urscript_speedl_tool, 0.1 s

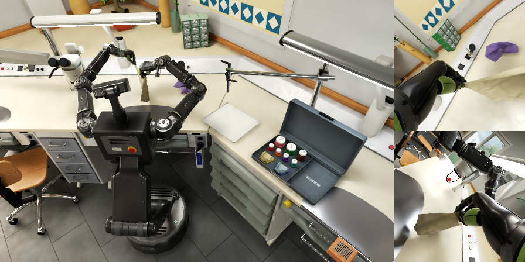R -414 984 1500, -32 89 32, -93 -36 7, 0, tips 13 60 116, 23 51 123, 4 42 118, -10 43 56, -22 42 51. L -518 981 1669, 13 98 14, -65 19 -74, 0, tips 18 -47 125, 27 -52 126, 6 -46 125, -10 -43 56, -22 -42 51. Base. Camera 1235, -4 71 70, 100 6 0

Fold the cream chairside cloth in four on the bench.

speedl(in_tool([0.104, 0.091, -0.002, 0.18, -0.06, -0.42]), a=5) # right
rq_move(255) # right
set_thumb([0.000, 0.000, 0.000]) # right
set_index([0.000, 0.000, 0.000]) # right
set_middle([0.000, 0.000, 0.000]) # right
set_ring([0.000, 0.000, 0.000]) # right
set_little([0.000, 0.000, 0.000]) # right
speedl(in_tool([0.047, 0.038, 0.001, -0.28, -0.13, 0.43]), a=5) # left
rq_move(255) # left
set_thumb([0.000, 0.000, 0.000]) # left
set_index([0.000, 0.000, 0.000]) # left
set_middle([0.000, 0.000, 0.000]) # left
set_ring([0.000, 0.000, 0.000]) # left
set_little([0.000, 0.000, 0.000]) # left
set_base([0.000, 0.000, 0.00])
